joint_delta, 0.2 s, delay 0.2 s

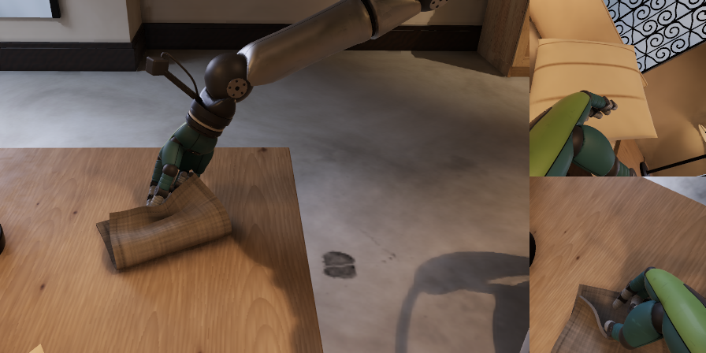R joints 11 28 -22 67 27 -40 107, 555 -313 629, 46 61 -64, 22 -78 -59, 10, tips 15 30 125, 15 64 125, 7 45 71, -10 40 63, -21 40 57. L joints -36 45 2 86 9 45 131, 362 407 836, 54 -84 11, -84 -52 15, 96, tips 15 12 123, 21 -106 124, 4 -106 125, -13 -107 122, -28 -104 102. Camera 549 399 1097, -20 -83 -52, -98 22 2

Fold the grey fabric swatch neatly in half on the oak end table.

R512515501480537507470504t500497500i500503500m500500502r500500503l500500501
